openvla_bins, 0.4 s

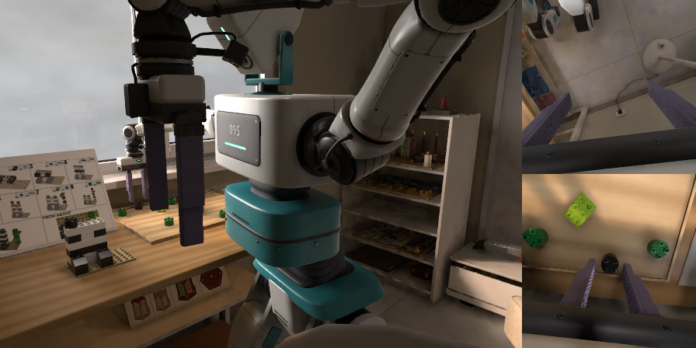R -483 93 1479, 0 98 21, -76 14 -64, 44. L -108 51 465, 0 98 22, 49 19 -85, 128. Base. Camera 467, 0 -98 -22

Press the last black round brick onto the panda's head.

127 144 130 128 127 128 88 128 128 128 128 128 128 255 128 128 128
